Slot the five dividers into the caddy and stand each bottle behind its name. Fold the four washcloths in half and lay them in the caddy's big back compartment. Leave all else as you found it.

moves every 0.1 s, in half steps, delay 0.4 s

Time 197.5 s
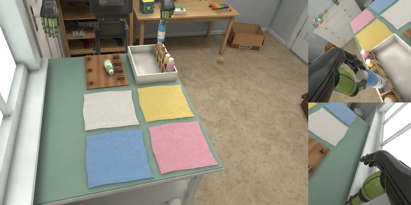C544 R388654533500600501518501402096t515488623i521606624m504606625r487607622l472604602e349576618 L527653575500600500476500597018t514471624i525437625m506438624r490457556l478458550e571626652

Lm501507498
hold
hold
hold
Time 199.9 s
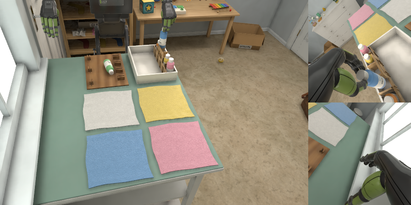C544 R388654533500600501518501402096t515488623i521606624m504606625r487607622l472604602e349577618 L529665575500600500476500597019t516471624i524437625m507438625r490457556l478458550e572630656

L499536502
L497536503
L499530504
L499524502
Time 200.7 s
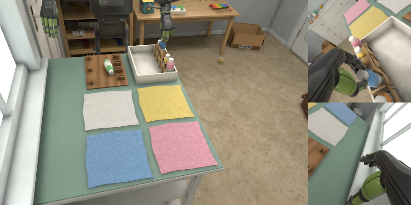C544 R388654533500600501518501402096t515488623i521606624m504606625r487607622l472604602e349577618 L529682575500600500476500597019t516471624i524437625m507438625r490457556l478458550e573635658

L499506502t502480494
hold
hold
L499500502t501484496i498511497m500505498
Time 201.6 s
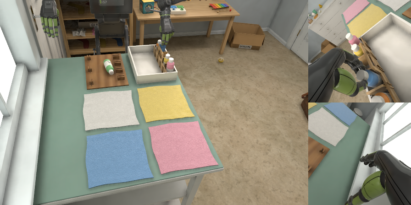C544 R388654533500600501518501402096t515488623i521606624m504606625r487607622l472604602e349577618 L529686575500600500476500597020t515472624i524437626m507438625r490457556l478458550e573637658

Lt500506500i500494500m500493501l501502505
Lt500503500r500502507l500501504
Lr500500504l500501506
Lt500499500m499500500r500500502
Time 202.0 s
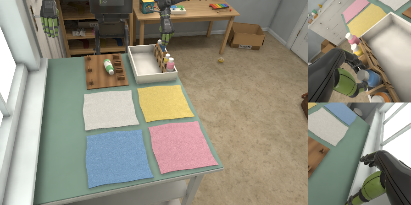C544 R388654533500600501518501402096t515488623i521606624m504606625r487607622l472604602e349577618 L529687575500600500476500597027t515475624i524432626m507434625r490457556l478459550e573637658

L499494502r500500502l501500504
L499484502l501500502
L497474503m500499500r500500502
L497470503r500500502
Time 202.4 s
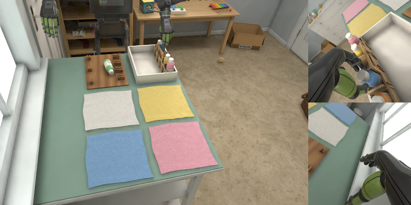C544 R388654533500600501518501402096t515488623i521606624m504606625r487607622l472604602e349577618 L529687575500600500476500597037t515480624i524427626m507427626r490459562l478461557e573637658

L499468502t500501500i500499500
L500464500r500501501e500486500
L499462502m500499500r500501501e497480497
L497458501e499484497
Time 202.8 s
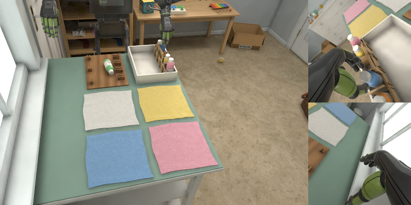C544 R388654533500600501518501402096t515488623i521606624m504606625r487607622l472604602e349577618 L529682575500600500476500597037t515479624i524427626m506427626r490459565l479461560e573636658

L497460501
L499474502
L499490502
hold
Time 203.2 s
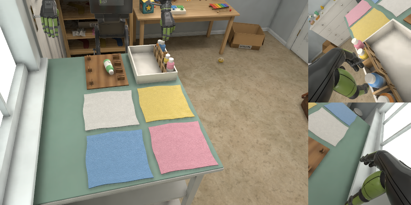C544 R388654533500600501518501402096t515488623i521606624m504606625r487607622l472604602e349577618 L529675575500600500476500597039t515480624i524427626m506426626r490460566l479461560e573633658

hold
hold
L485498494500508500500t500502500i500498500m500499500
L468496484500516500500t500503500i500497500m500498500
L451494471500526500500
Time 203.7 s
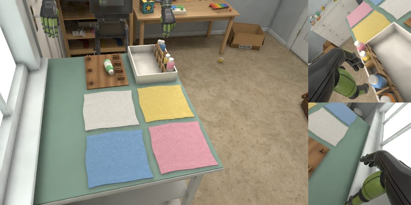C544 R388654533500600501518501402096t515488623i521606624m504606625r487607622l472604602e349577618 L529672575500600500476500597039t515480624i524426626m506426626r490460566l479461560e573632657

L437494464500534500500t500503500i500497500m500497500
L431494462500536500500
L433494463500536500500t500502500
L435498463501536503500
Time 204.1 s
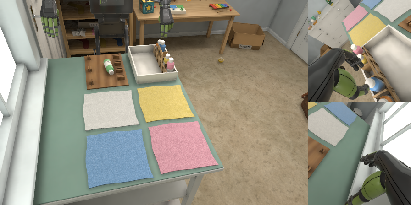C544 R389654533500600501518501402096t515488623i521606624m504606625r487607622l472604602e349577618 L524671573500600500484499599042t515482624i524424626m506425626r490460566l479461560e572631655

L436504466502534507500t500502500i500499500m500499500
L440514467505534510500e477500451
L442518466507534511500i500498500m500498500
L443520464509532512500
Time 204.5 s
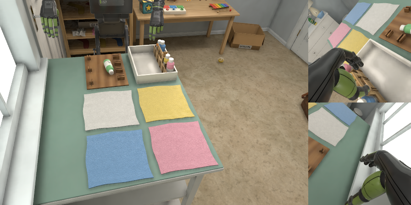C544 R388654533500600501518501402096t515488623i521606624m504606625r487607622l472604602e349577618 L510671564500600501511499599047t515484624i524422626m506422626r490460566l479461560e569630642

L442522466509532512500t500501500
L442522466508532514500
L441522468508532514500t500502500i500499500m500499500
L441522468509534512500
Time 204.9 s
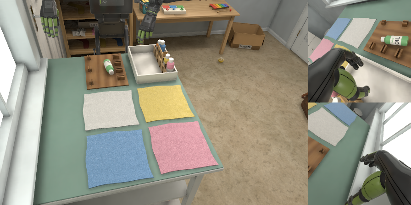C544 R388654533500600501518501402096t515488623i521606624m504606625r487607622l472604602e349577618 L497674556494600507537496593050t515486624i524421626m506421626r490460566l479461560e564630631

L442520466509534512500t500502500i500498500m500498500
L442522466509532512500e441524440
L442522466509532512500t500502500i500498500
L442522466507532511500t500501500
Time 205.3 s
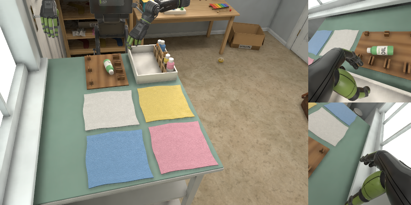C544 R388654533500600501518501402096t515488623i521606624m504606625r487607622l472604602e349576619 L484679549487598517559494581052t515487624i524420626m506420626r490460566l479461560e556634619

L441522468507534511500t500501500m500498500
L441520468509534512500t500501500
L443522469509532512500
L451524476505524508500
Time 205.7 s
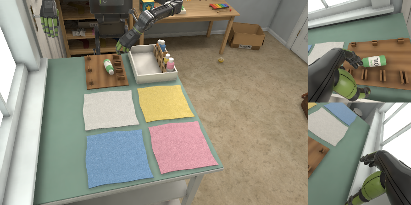C544 R388654533500600501518501402096t515488623i521606624m504606625r487607622l472604602e349576619 L471684542484595527577495563056t515489624i524418626m506418626r490460566l479461560e542640606

L463526484504518506500
L480526497
L489530507
L495530509498500499500
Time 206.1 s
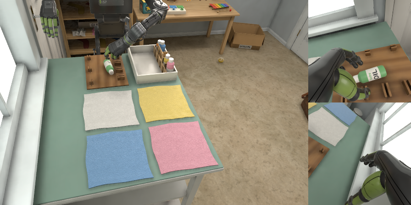C544 R388654533500600501518501402096t515488623i521606624m504606625r487607622l472604602e349576619 L457690534484591538591499541058t515490624i524417626m506416626r490460566l479461560e515647593

L493528508
L493524506
L494516504
L498508506
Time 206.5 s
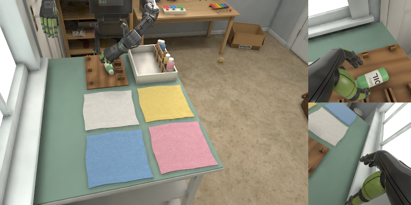C544 R388654533501600501518501402096t515488623i521606624m504606625r487607622l472604602e349576619 L453696534484590540593500537058t515490624i524417626m506416626r490460566l479461560e508649591

hold
hold
hold
hold
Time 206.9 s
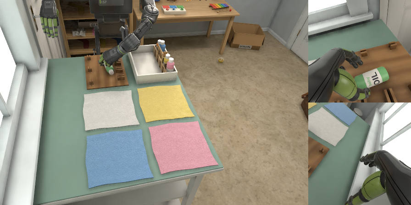C544 R388654533501600501518501402096t515488623i521606624m504606625r487607622l472604602e349576619 L451701535484591540593500536058t515490624i524417626m506416626r490460566l479461560e508653592

hold
hold
L503498503
hold
L503498503
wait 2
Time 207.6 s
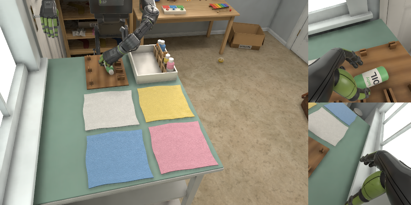C544 R388654533501600501518501402096t515488623i521606624m504606625r487607622l472604602e349576619 L452701535484591540593500537058t515490624i524417626m506416626r490460566l479461560e508653592

L501502504
L500508506m500501500
L498514510
L498518512t500499500e508506503
L497522514
L497522514
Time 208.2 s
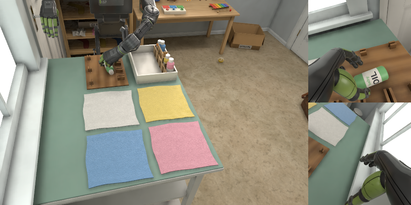C544 R388654533501600501518501402096t515488623i521606624m504606625r487607622l472604602e349576619 L452702535484591540593500537058t515490624i524417626m506416626r490460566l479461560e508653592

L497522514
L496520511
L497516509
L499510508
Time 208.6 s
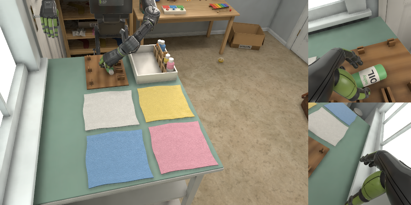C544 R388654533501600501518501402096t515488623i521606624m504606625r487607622l472604602e349576619 L451706537484591540593500537057t515489624i524417626m506417626r490460566l479461560e510656593

L500504506
hold
hold
Lt500494500i500506500m500507500
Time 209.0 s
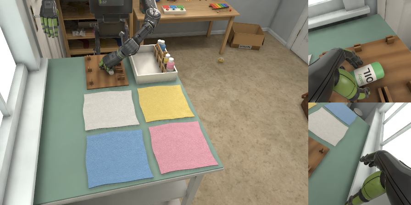C544 R388654533501600501518501402096t515488623i521606624m504606625r487607622l472604602e349576619 L450711539484591540593500537057t515489624i524417626m506417626r490460566l479461560e511658594

Lt500488500i500512500m500513500
L502502505t500488500i500512500
Lt501493499i499503499m500503498r499500500
Lt501485497i499506498m500506497r500499498l500500498
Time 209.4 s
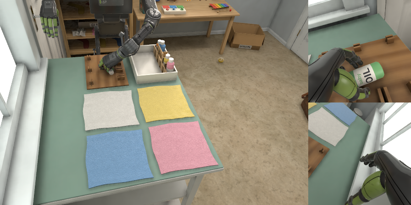C544 R388654533501600501518501402096t515488623i521606624m504606625r487607622l472604602e349576619 L450711539484591539593500537055t515488624i524418626m506418626r490460565l479461560e511658594

Lt502475493i498512497m499511495r500500497
Lt502474492i499513497m499513496r500500497l501500497
Lt503473492i498514497m499514496r500500497
Lr500500497l501499497
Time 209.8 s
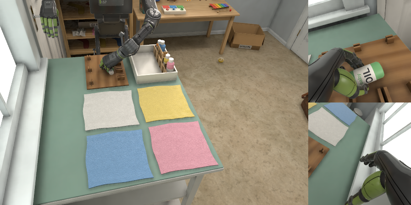C544 R388654533501600501518501402096t515488623i521606624m504606625r487607622l472604602e349576619 L450711539484591539593500537039t515480624i524426625m506427625r490460565l479461559e512658594

Lt502473492
Lm500513496r500500497l500500498
Lt502474492i499514497l500500498
hold
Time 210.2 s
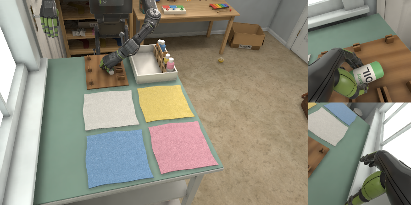C544 R388654533501600501518501402096t515488623i521606624m504606625r487607622l472604602e349576619 L450711539484591539593500537036t515478624i524427625m506428625r490459561l479461556e511658594

Lt502475493r500499498l500499498
hold
L501496503
L501492504t502476494i499513498m500512497r499499499l500499499
L499488504t501480495i499511498m500510497
L499484502t501484497i499509499m500508498r499499499l500499499
L497480501t501484497r500499499
L497478501498500499500t501485497i499508499
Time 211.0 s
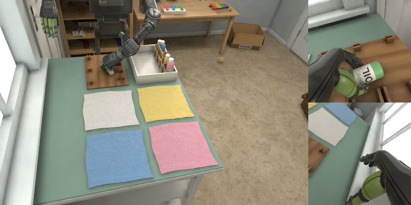C544 R388654533501600501518501402096t515488623i521606624m504606625r487607622l472604602e349576619 L450711539484590540593500537036t515478624i524427625m506428625r490459557l479460552e511658594

L497474503494500498500t502483496i499508498
L496468505487500495500t502482496i499509498
L493464508483500494500t502480495m500510497
L490464509477500492500t502478494i499511497e531470503
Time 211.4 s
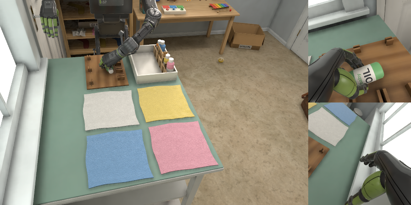C544 R388654533501600501518501402096t515488623i521606624m504606625r487607622l472604602e349576619 L449709539484591540593500537037t514479624i524427626m506428625r490458556l478458551e512657594

L490466511474500490500t502477494m500511497e534466506
L491474514470500489500e532468505
L492484516468500488500t502477494
L492492516468500488500t503476494i499512498
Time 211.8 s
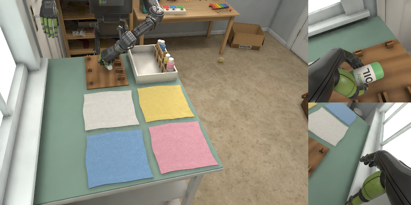C544 R388654533501600501518501402096t515488623i521606624m504606625r487607622l472604602e349576619 L448702540488595530593500537036t514479624i524427625m506428625r490457556l478458551e518652594

L492496516468500488500
L492498516467500486500
L491498518467500486500
L491498518466500488500t502478494i498511497
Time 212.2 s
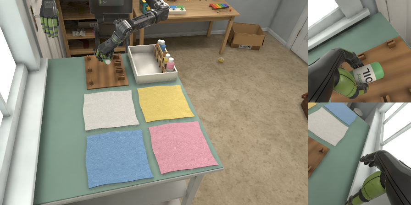C544 R388654533501600501518501402096t515488623i521606624m504606625r487607622l472604602e349576619 L446698541496599511593500537036t514479624i524427625m507428625r490457556l478458551e524647596

L491500518466502488500
L489500517467502486500t502479495e497486497
L489500517467500486500i499511498e493494495
L489500517466500488500t502478494e493504495
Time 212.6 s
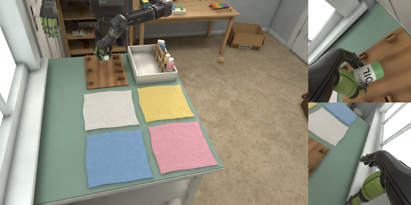C544 R388654533501600501518501402096t515488623i521606624m504606625r487607622l472604602e349576619 L444698544507598483593500537036t515478624i524427626m507427625r490457556l478458551e528640597

L491504518466500488500e489512494
Re497506501 L492502516467500486500e485518494
L492500516465500485500e481526493
L492502516465500485500e479526492
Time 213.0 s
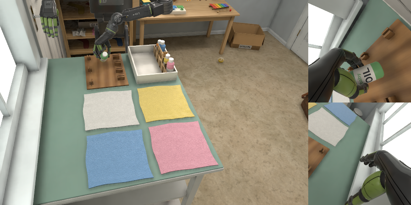C544 R388654533501600501518501402096t515488623i521606624m504606625r487607622l472604602e349576618 L442698546515591462593500537036t515478624i524427625m507428625r490457556l478458551e528638597

L493504514466500488500t502479495e473524492
L491504514466500488500
L490502516467502486500
L493504514469502486500
